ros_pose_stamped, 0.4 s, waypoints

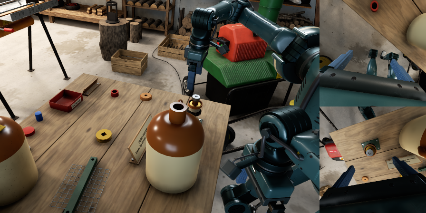R 381 -276 228, 0 -1 -100, 45 89 -1, 110. L 360 201 199, 0 0 -100, 0 -100 0, 110. Base. Camera 607 492 665, -11 -80 -58, -99 10 4
right_pose: {position: {x: 0.3813, y: -0.2763, z: 0.2278}, orientation: {x: 0.234, y: 0.972, z: -0.004, w: 0.000}}
right_gripper: {position: 0.1100}
left_pose: {position: {x: 0.3596, y: 0.2014, z: 0.1990}, orientation: {x: 1.000, y: 0.001, z: -0.002, w: 0.000}}
left_gripper: {position: 0.1100}
base: {forward: 0.0000, left: 0.0000, turn_left: 0.000}

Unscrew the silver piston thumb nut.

right_pose: {position: {x: 0.3794, y: -0.2763, z: 0.2288}, orientation: {x: 0.234, y: 0.972, z: -0.003, w: 0.003}}
left_pose: {position: {x: 0.3578, y: 0.2015, z: 0.1999}, orientation: {x: 1.000, y: 0.001, z: 0.000, w: 0.000}}
base: {forward: -0.0021, left: 0.0008, turn_left: -0.003}
